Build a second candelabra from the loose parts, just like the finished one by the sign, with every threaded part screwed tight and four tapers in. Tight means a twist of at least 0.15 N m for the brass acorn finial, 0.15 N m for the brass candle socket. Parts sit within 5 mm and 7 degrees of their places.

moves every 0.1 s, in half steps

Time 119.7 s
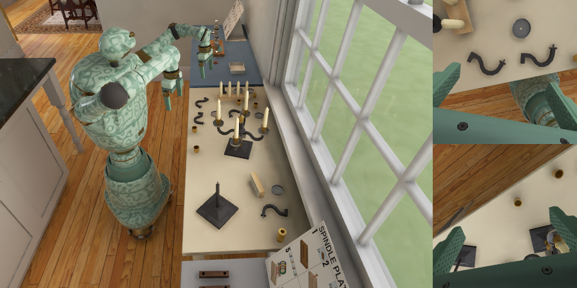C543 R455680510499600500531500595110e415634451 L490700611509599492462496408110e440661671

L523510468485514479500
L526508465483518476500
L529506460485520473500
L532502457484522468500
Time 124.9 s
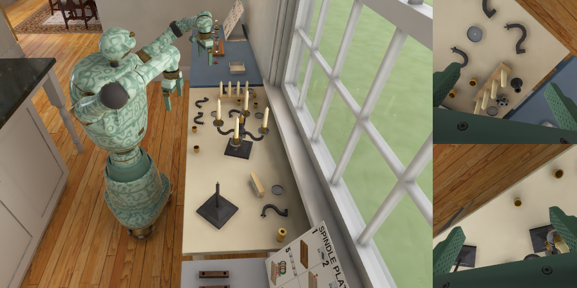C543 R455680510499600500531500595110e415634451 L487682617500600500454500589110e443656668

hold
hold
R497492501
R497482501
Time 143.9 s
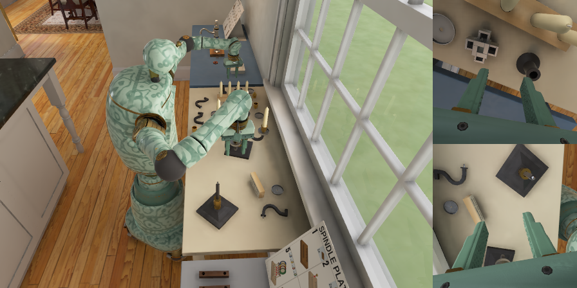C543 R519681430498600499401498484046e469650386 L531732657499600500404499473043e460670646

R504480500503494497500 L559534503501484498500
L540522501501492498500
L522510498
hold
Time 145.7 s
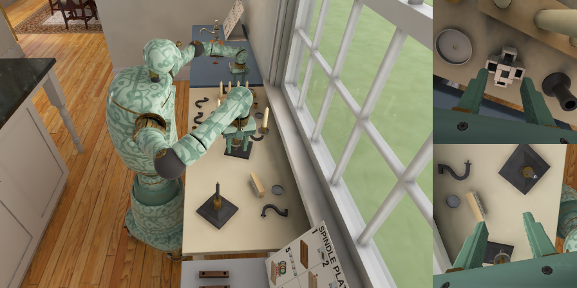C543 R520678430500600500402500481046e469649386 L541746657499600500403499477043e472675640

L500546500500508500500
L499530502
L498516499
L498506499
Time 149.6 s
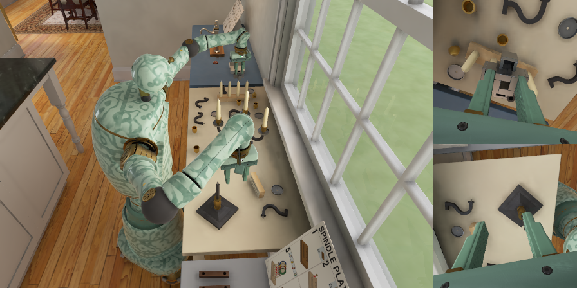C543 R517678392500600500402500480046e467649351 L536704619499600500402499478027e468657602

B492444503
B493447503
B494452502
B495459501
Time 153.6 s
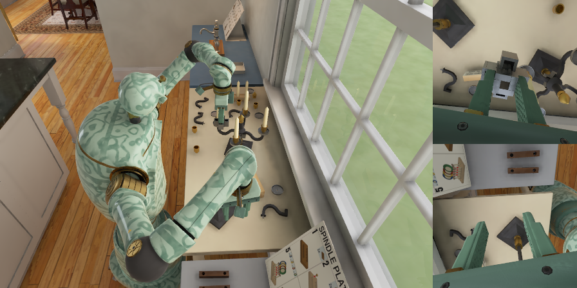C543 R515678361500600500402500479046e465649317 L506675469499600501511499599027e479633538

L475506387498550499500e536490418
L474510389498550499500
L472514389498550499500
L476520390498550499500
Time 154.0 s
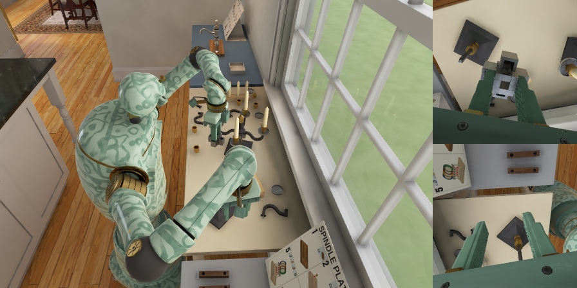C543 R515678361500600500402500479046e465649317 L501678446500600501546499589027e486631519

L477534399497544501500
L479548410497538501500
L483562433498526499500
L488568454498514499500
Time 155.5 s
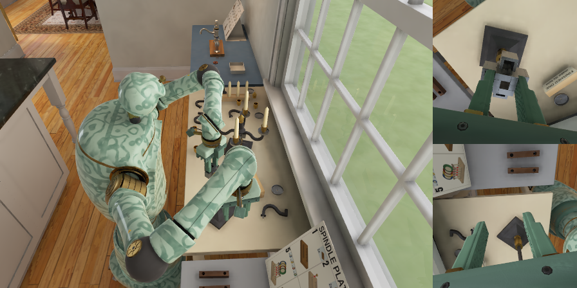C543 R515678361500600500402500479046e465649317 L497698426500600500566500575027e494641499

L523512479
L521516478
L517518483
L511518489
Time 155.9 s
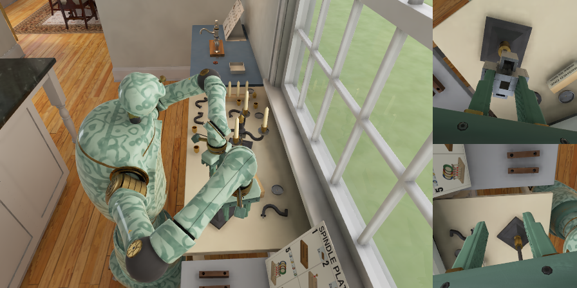C543 R515678361500600500402500479046e465649317 L502702421500600500567500575027e495644494

L503520497
L500526500
L498534499
L497544501
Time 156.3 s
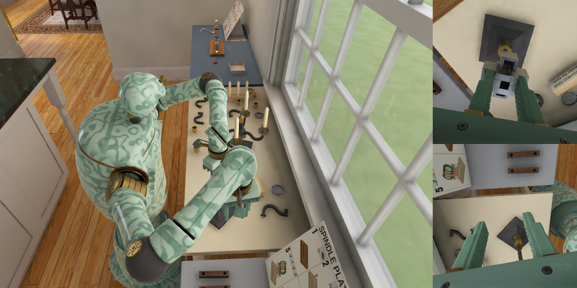C543 R515678361500600500402500479046e465649317 L503708421500600500567500575027e497647493

L497552501
L499556502
L497556501
L497552501
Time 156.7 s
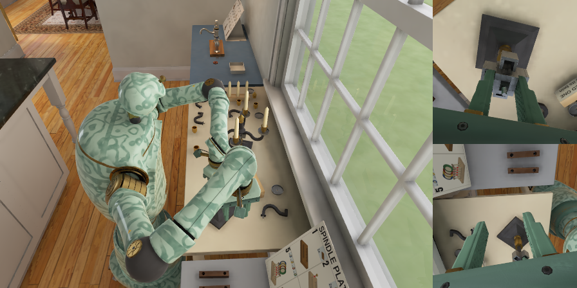C543 R515678361500600500402500479046e465649317 L503720421500600500566500575027e499654493

L497546501
L497536501
L498526499502500501500
L499514502
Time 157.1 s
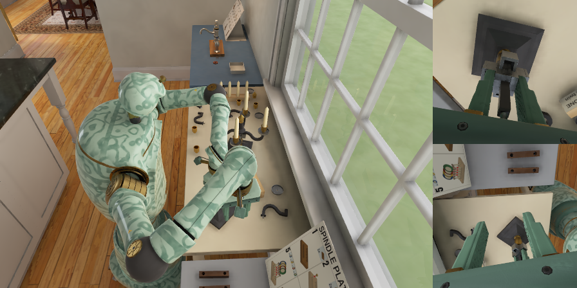C543 R515678361500600500402500479046e465649317 L503729421500600500566500575027e500659492

L499508502
hold
hold
hold
L497500501500500500514
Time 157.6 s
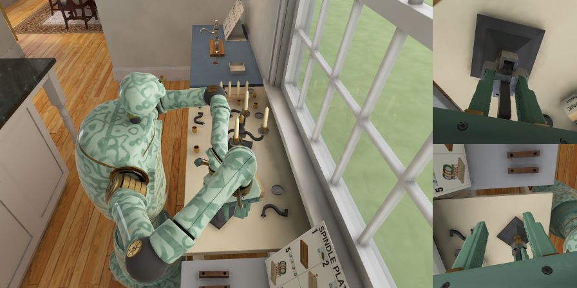C543 R515678361500600500402500479046e465649317 L503730421500600500566500575027e501660492

hold
hold
L500498500
L500492500
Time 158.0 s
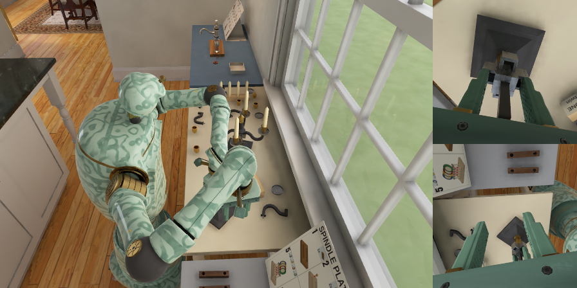C543 R515678361500600500402500479046e465649317 L503730421500600500566500575041e501660492

L500484500
R497502507 L500470500
R499510519 L498452499
R499524540500498500500 L497436501
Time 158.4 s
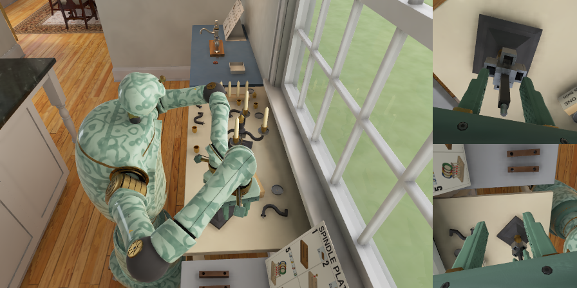C543 R515679363500600500402500479046e466649317 L503724421500600500566500575041e500656493

R499538564 L499426502
R499550581500494500484 L501426509
R501558591502492501500 L501432524
R506562595502490501500 L502440546
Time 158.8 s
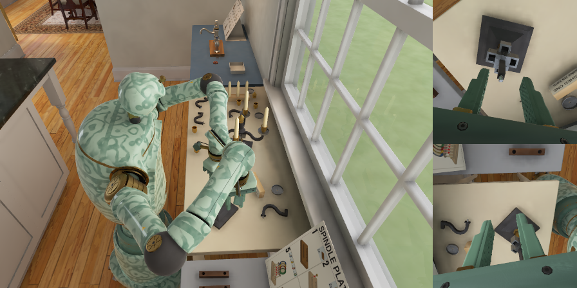C543 R516689378499600499403499476030e476652322 L503709423500600500566500575041e497647496

R511564594502490501500 L503452570
R518566593503490499500 L504460589
R526566587503490499500 L502462600
R537568581503490499500 L503464602
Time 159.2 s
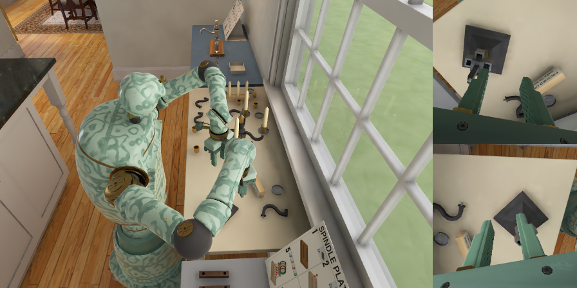C543 R520703397499600499405499469030e490656333 L504700440500600500566500575041e494642513

R546570574503490499500 L504464605
R559572564501490498500 L504464605
R567570554501490498500e544528564 L503464604
R577570545501490498500 L503466604
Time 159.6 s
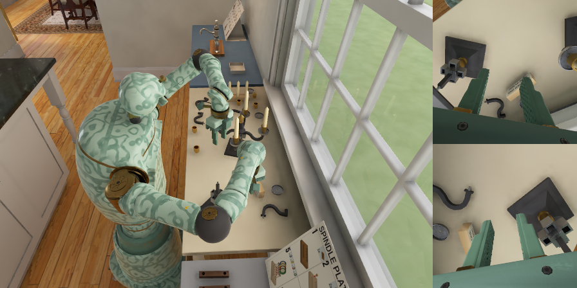C543 R532718411499600500408499462030e501662347 L505692462500600500566500575041e486639533

R584566537501490498500 L504466605
R589564530501490498500 L504464605
R592564523501490496500 L504464605
R590560518501490496500 L504466600
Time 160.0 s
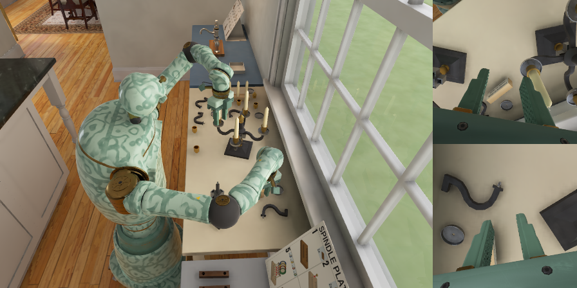C543 R550732418498600500411499455030e508670361 L506684484500600500566500575041e474638549

R587556512 L503470591
R574544509499496497500 L503474574
R552530505 L503482553
R529514503 L501490530
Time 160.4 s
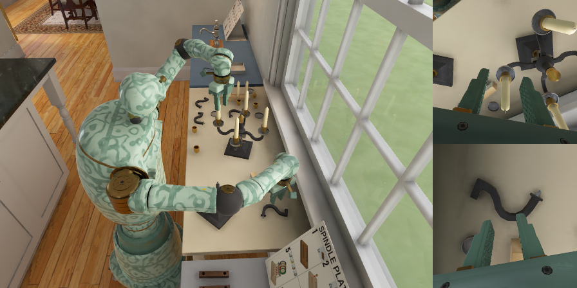C543 R565742420498600500412498452030e510677376 L507679500500600500566500575041e465639558

R511504498
L499498502
R501500498501500498500
hold
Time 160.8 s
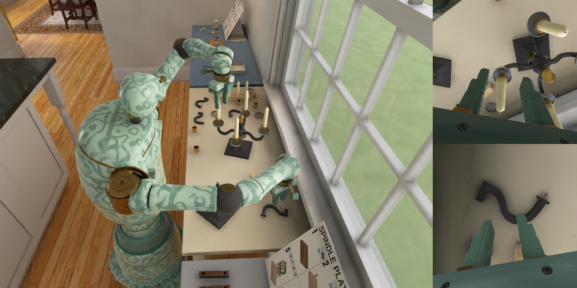C543 R567743420499600500412499452030e511678377 L507679502500600501566500575041e464639558

R500498500
R500502500
R500514500
R500532500
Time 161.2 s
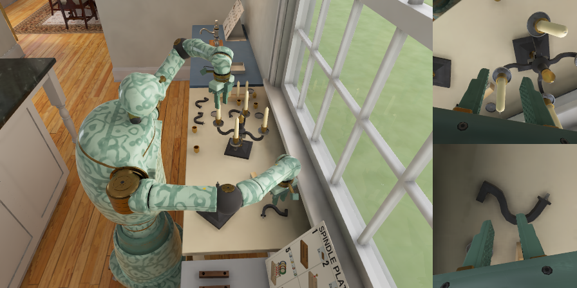C543 R567744420499600500412500452030e511679377 L507679502500600501566500575041e464638558

R503548499
R503556499
R500556500
R498542499
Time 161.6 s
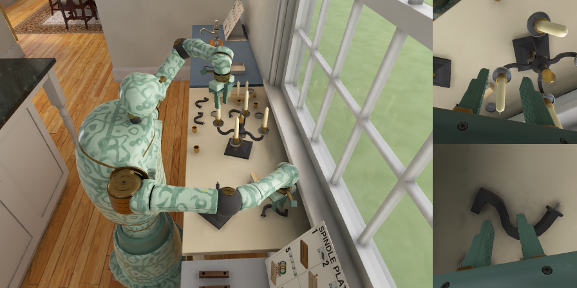C543 R567755420499600500412499452030e510685379 L507679502500600501566500575041e464638558

R500524500
R500512500
hold
hold
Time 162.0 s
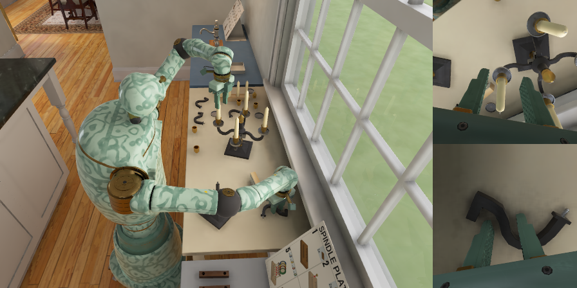C543 R567759420499600500412500452030e510688380 L507679502500600501566500575041e464638558

hold
hold
hold
R499498497
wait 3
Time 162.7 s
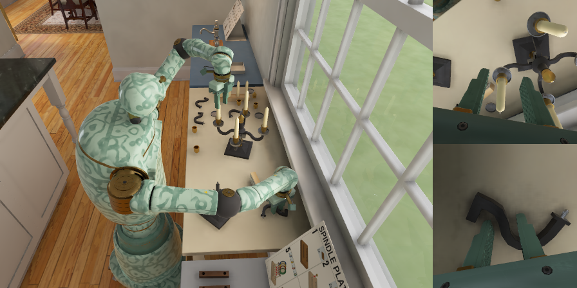C543 R567759420499600500412500452030e510688380 L507679502500600501566500575041e464638558

R497500501500502500470 L499496487498504499500
R498498499 L499492470496512499489
R498488499 L502490445493526495500
R498476499500498500500 L503490426490540492500
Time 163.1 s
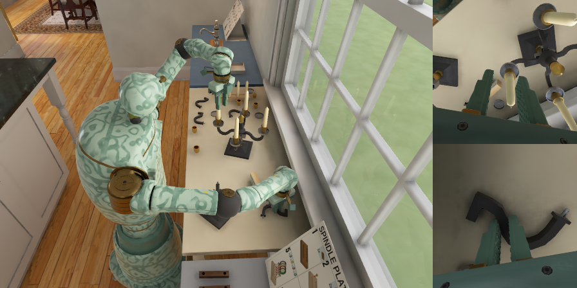C543 R567759420499600500412499453012e510687379 L508678496501600498573501568030e467638555

R491458507500496500500 L502494417487554489500
R483446515502492501500 L504496413484564485500
R472442528506478502500 L504496413484568481500
R463446535509462504500 L504496413485570479500
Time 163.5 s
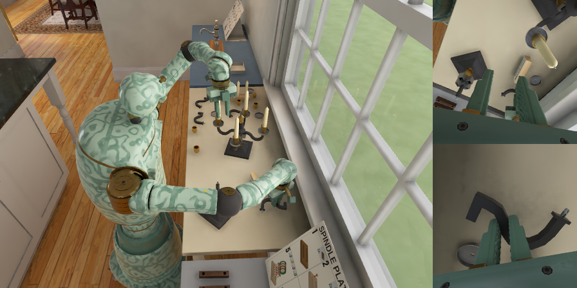C543 R564749423499600502416500446012e510681376 L509677478508599487595497531030e474638549

R460454536514446503500 L504498412485570477500
R464462533516436502500 L504498412486570475500
R465468529519430501500 L504498412487568472500
R468468528522430500500 L504496413489568468500e527506470
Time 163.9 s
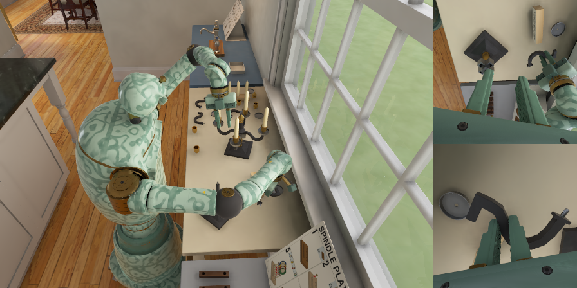C543 R557741430495599512448508415012e510677372 L510676459514595472596480481030e481640542

R468468526522430498500 L504496413490566466500e526504465
R466466526521432495500 L502496413492566465500
R467466524523432492500 L504496412494564461500
R466466521525432490500 L504496412494560461500
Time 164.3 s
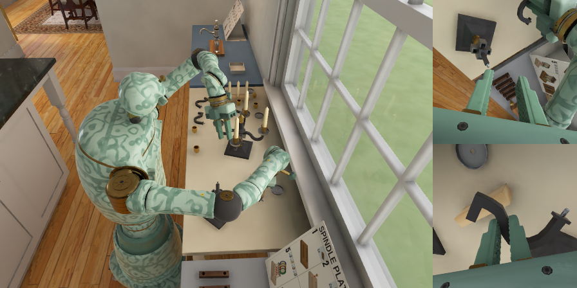C543 R550734436489597524497524403012e509676368 L511676441521589459569457442030e487641534

R466464517526434489500 L504496413494552466500
R467462513525434486500 L502496417496540471500
R468460511525434484500 L501498436497526480500
R467460509527436485500 L500500457498514489500
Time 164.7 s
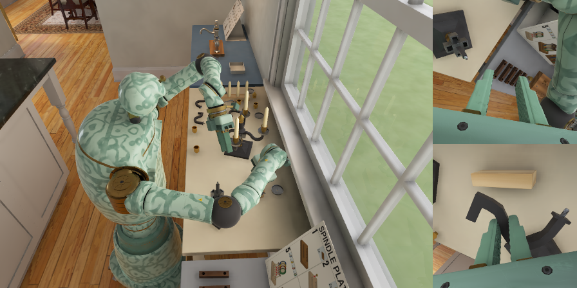C543 R543726439484592535545538420012e508675363 L511675424524583450539444427030e491641524

R467460502529438481500 L500500478
R468460498529438479500
R471458493530438477500
R470458488531438476500
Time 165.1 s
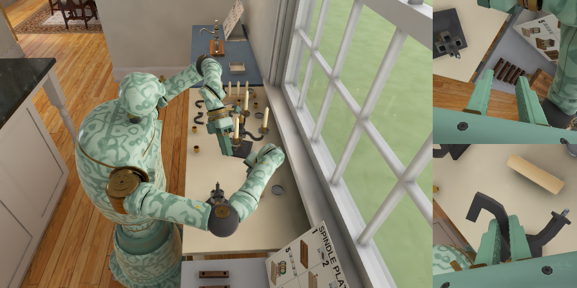C543 R537718439479586546581542458012e506675356 L511676421525582449536443426030e492641521

R472460485532440474500
R475462482532442472500
R476462478535444471500
R477464476536444469500
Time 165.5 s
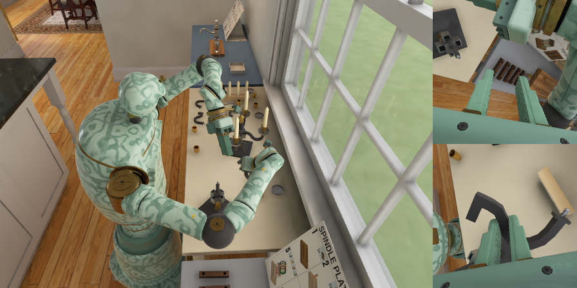C543 R531710435474579556596527506012e503677347 L511676421525582449536443426030e492641521

R479464472535446466500
R481464471535448464500
R481466471537450465500
R482466469538450463500
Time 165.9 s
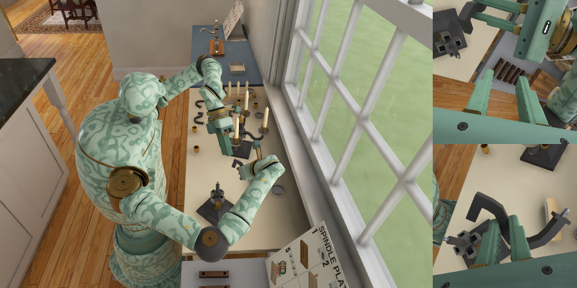C543 R527703429470570565589495546012e498679340 L511676421525582449536443426030e492641521

R481464465539452461500
R482464463537456461500
R480464458533462465500
R481462456528470472500
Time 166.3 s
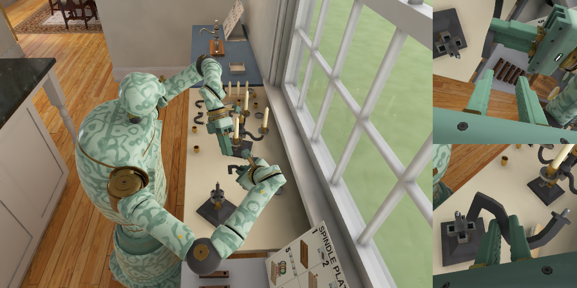C543 R523695421466560572563459565012e493681333 L511676421525582449536443426030e492641521

R485468462518482481500
R489478474508490490500
R494488487503496497500
hold
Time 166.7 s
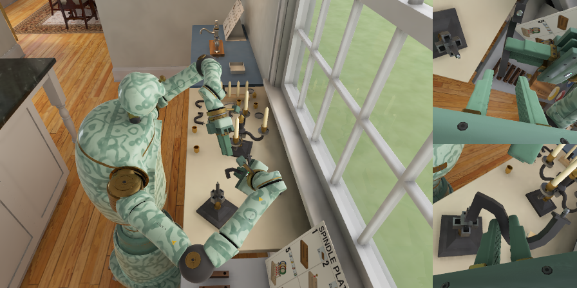C543 R521691415464557574553447566012e490681329 L511675421525582449536443426030e492641521

hold
R497498501
hold
L499504497
L501512492501502498500
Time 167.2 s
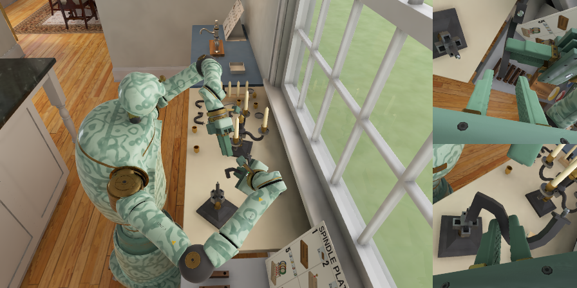C543 R521691415464557574553447566012e490681329 L511676421525582449536443426030e492641521

L504522484
L507530481
L508536479
L507536477503502499500
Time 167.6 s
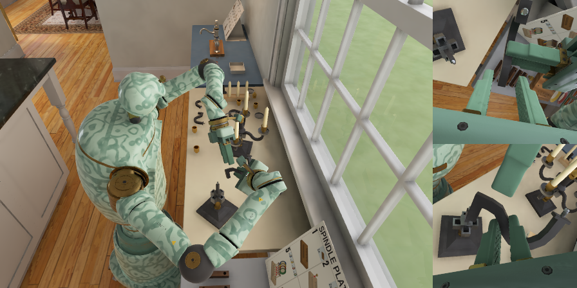C543 R521691415464557574553447566012e490681329 L513683417525582449535443425030e494644518

L507530481
L506522485
L503514493
L500508496
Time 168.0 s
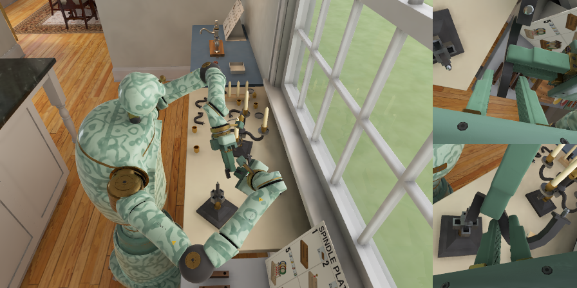C543 R521691415464557574553447566012e490681329 L514688414525583450534444425030e496646514

L499502497
hold
L500498500498500499470
hold
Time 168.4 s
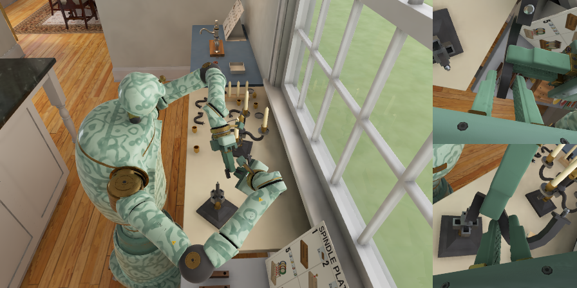C543 R521691415464557574553447566012e490681329 L515688414525582449534443425012e496647514

L497500501500500500500
hold
hold
L498498499
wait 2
R498498499500500500514
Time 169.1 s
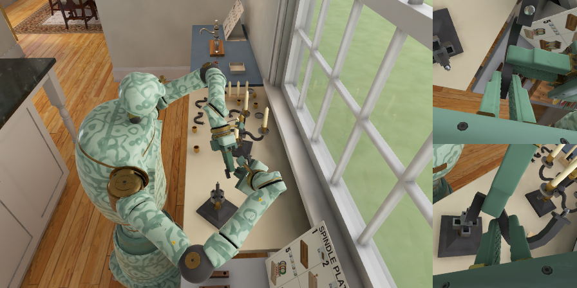C543 R521691415464557574553447566012e489681329 L515688414525583449535444425012e496647514

hold
hold
hold
R501496498
R504490491
